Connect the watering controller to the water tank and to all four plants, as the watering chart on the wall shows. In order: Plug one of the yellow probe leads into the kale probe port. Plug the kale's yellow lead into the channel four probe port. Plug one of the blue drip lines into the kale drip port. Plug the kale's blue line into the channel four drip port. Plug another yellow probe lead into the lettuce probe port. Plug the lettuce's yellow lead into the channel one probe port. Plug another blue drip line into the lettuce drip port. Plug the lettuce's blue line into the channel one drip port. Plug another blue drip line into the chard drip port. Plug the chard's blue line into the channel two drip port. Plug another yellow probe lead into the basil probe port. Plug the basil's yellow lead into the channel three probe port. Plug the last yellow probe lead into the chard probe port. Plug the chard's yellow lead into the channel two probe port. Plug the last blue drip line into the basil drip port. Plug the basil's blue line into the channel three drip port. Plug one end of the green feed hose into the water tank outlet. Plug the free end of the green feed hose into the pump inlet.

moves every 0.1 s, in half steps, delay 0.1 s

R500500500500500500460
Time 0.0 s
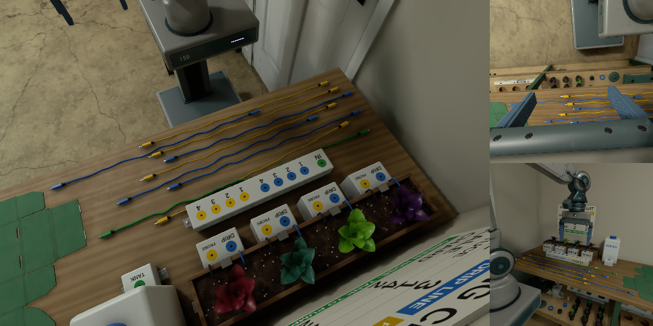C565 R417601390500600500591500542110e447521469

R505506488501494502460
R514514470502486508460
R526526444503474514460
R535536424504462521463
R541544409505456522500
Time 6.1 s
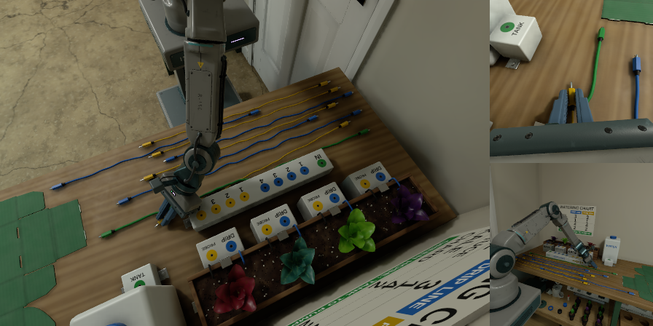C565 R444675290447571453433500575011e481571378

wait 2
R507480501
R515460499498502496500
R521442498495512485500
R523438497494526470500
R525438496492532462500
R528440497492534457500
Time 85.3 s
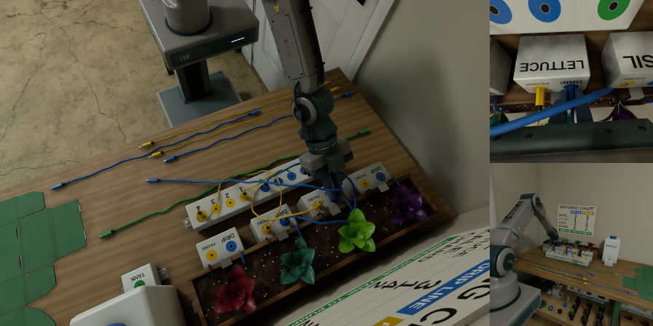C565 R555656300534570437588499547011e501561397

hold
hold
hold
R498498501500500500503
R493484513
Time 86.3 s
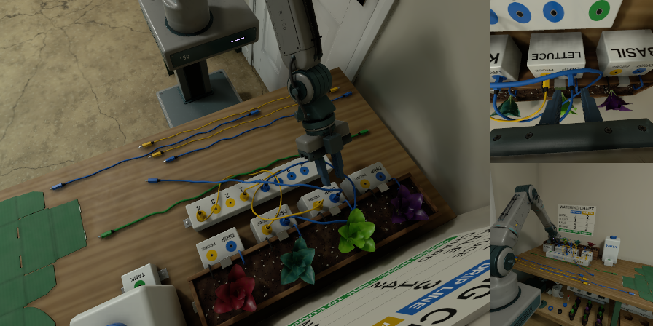C565 R550640309533570437588500547028e494546408

R480382517511490517500
R468386512517484529500
R437414509522478538500
R404448510524476539500
R381490509524476539500
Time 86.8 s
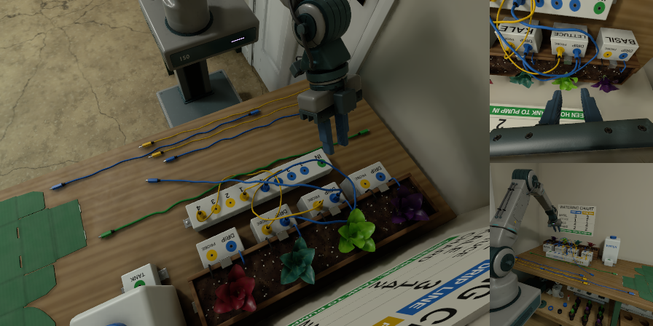C565 R540614314524584450580512559028e478537411

R375520510523476540500
R375540510524476542500
R376546507524476542500
R376546507525476541500
R377548506524476539500
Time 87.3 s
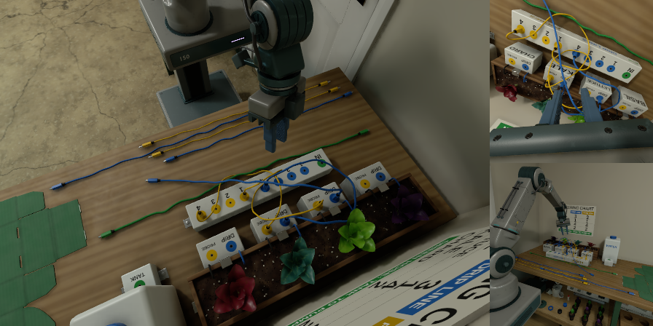C565 R508621316500596471559523577028e470537406

R377546506523476540500
R377546506524476542500
R378544508524476542500
R380546507523476540500
R382552506523476540500
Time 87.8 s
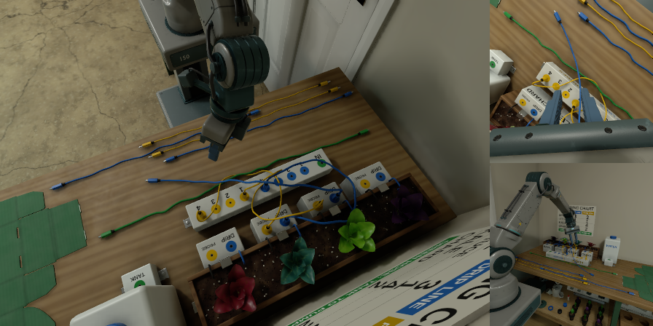C565 R477632318470595489532521592028e468542399

R388562505523476540500
R401574503521476541500
R414586503521476541500
R434600502521476541500
R451608500522478538500
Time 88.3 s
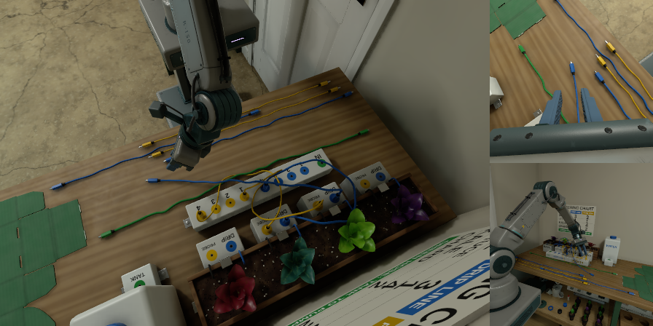C565 R451650319440580497506508599028e471553388

R470592499513484525500
R484564499505492511500
R494532501
hold
R502502499
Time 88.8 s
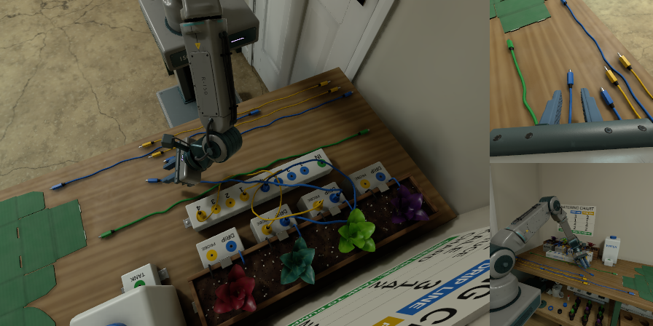C565 R445668319429571497496500600028e476564381

hold
hold
R488502499500502500500
R477506498500504500500
R465510498500504500500
R460510496498504501500
